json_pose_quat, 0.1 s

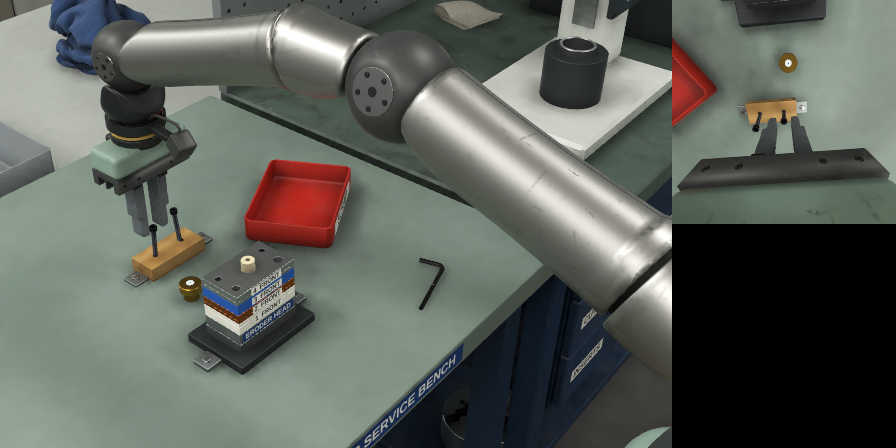R 756 2 75, 0 0 -100, -1 100 0, 20. Camera -35 583 741, 53 -63 -58, -77 -64 0
{"arm": {"position": [0.756, 0.002, 0.075], "rotation": [0.001, 0.005, -1.000, 0.000], "gripper": 0.020}}

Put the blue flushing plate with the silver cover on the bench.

{"arm": {"position": [0.755, 0.002, 0.093], "rotation": [0.001, 0.006, -1.000, 0.000]}}
